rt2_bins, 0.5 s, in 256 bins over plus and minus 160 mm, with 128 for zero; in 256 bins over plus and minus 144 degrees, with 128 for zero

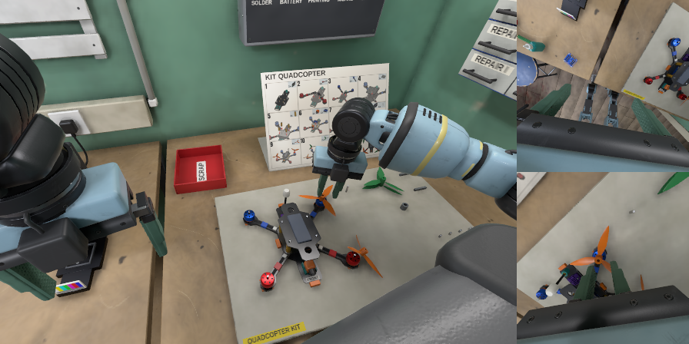R 474 -374 903, 1 6 -100, -56 -82 -5, 28. L 361 69 1096, 0 0 -100, 0 -100 0, 110. Base. Head -25 43. Camera 164 -34 1369, 66 -31 -68, -42 -91 0

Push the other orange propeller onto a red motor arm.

0 44 116 134 149 137 105 191 128 128 128 128 128 128 0 128 128 128 128 128
